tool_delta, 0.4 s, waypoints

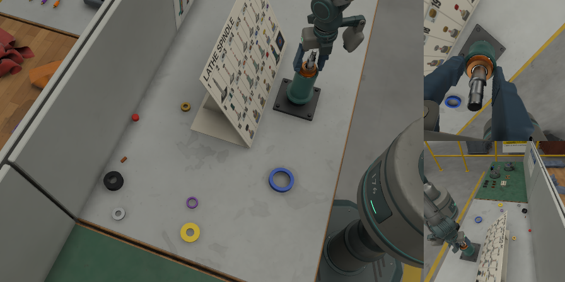R 334 925 746, 12 99 0, 99 -12 3, 56. Base. Camera 1116, 0 89 46, 100 -1 0

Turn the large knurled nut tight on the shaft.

R501495500500501496481 B500500500
